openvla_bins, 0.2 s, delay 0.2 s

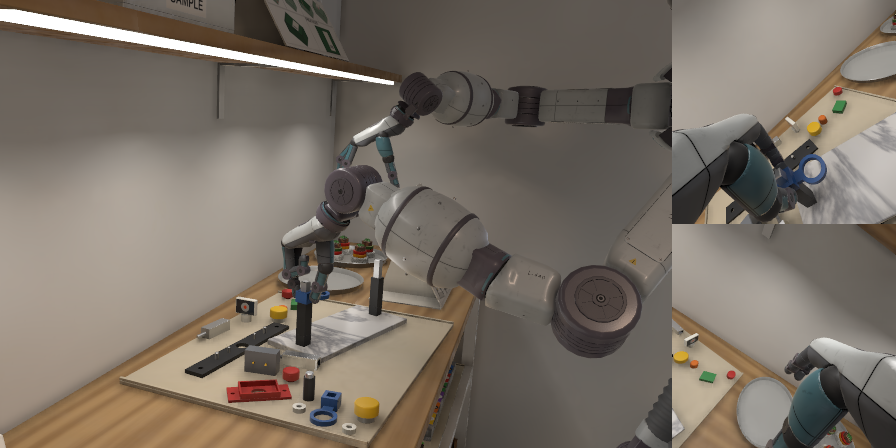R 81 -112 1629, -5 98 19, -95 -11 28, 119, tips 21 -14 152, 30 130 154, 6 130 155. L -61 133 1263, -5 98 20, 81 16 -57, 12, tips 22 -36 153, 23 -81 155, 9 -56 78. Base. Camera 1327, 5 -98 -19

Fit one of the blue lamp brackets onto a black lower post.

128 128 128 128 128 128 255 128 128 128 128 128 128 128 128 128 128 124 127 128 128 129 32 128 130 128 128 126 128 128 128 128 128 128 128
